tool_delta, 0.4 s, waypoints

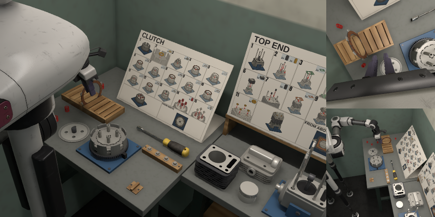R -219 707 1046, 19 97 17, 67 0 -74, 18. Base. Camera 1643, 4 59 80, 100 -6 0

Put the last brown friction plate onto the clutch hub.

R516431501506516481500
